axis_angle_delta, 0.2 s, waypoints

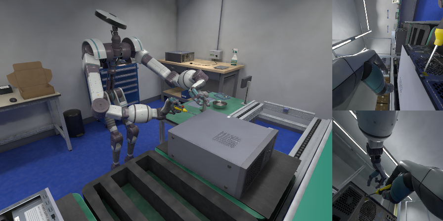R 806 -25 1010, 95 -30 6, -4 6 100, 7, tips 23 38 153, 24 75 155, 9 56 79. L 1013 -58 1109, 83 -30 -48, 15 93 -32, 24, tips 21 -27 153, 22 -89 155, 9 -54 93. Base. Camera 1519 -888 1496, -63 66 -41, 72 69 -1

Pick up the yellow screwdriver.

right position: 0.1 -0.2 -0.2; rotation: -1.00 0.03 0.03 30.3; gripper: 0.0; thumb: 0.2 2.3 -0.7; index: 0.3 -2.2 -0.8; middle: 0.0 0.0 0.0
left position: 0.0 0.0 0.0; rotation: -0.36 0.85 0.38 0.1; gripper: 2.4; thumb: 0.0 0.0 0.0; index: 0.0 0.0 0.0; middle: 0.0 0.0 0.0
